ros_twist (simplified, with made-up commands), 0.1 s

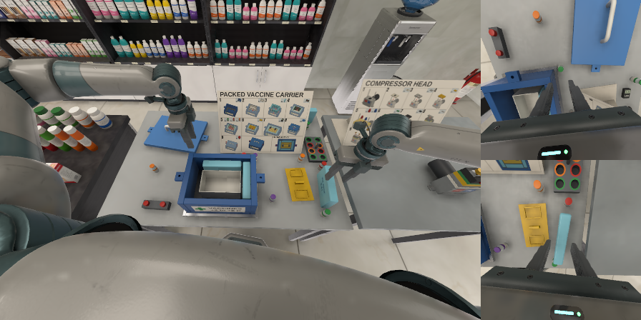R 455 -304 136, 0 0 -100, 3 -100 0, 52. L 499 284 177, 0 0 -100, 99 16 0, 40. Base. Camera 123 12 694, 52 9 -85, 18 -98 0

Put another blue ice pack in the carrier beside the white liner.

right_twist: {linear: {x: 0.000, y: -0.001, z: -0.024}, angular: {x: 0.00, y: 0.00, z: 0.00}}
right_gripper: {position: 0.052}
left_twist: {linear: {x: 0.000, y: 0.000, z: 0.000}, angular: {x: 0.00, y: 0.00, z: 0.00}}
left_gripper: {position: 0.040}
cmd_vel: {linear: {x: 0.000, y: 0.000}, angular: {z: 0.00}}
